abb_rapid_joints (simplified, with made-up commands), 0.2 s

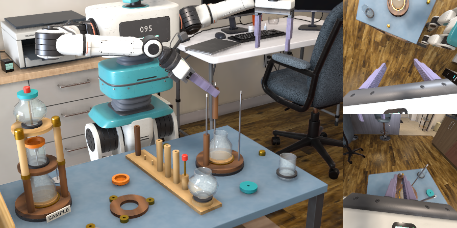R joints 102 33 -100 108 -82 34 2, 478 76 239, 23 74 -64, 95 -30 -1, 19. L joints 127 67 -98 98 -71 114 -26, 400 380 329, 0 0 -100, -87 -50 0, 100. Torso joints 392. Base. Camera 1709 -756 779, -81 44 -39, 49 87 -2
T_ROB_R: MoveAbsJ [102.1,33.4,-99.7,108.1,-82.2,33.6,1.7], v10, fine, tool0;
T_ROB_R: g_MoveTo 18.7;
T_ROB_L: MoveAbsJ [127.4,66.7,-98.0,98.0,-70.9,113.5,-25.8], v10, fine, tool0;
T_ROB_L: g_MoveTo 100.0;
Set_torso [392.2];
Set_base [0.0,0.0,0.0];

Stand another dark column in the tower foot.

T_ROB_R: MoveAbsJ [98.8,33.1,-102.5,108.5,-87.7,30.0,3.4], v200, fine, tool0;
T_ROB_R: g_MoveTo 9.7;
Set_base [-0.2,0.0,0.0];
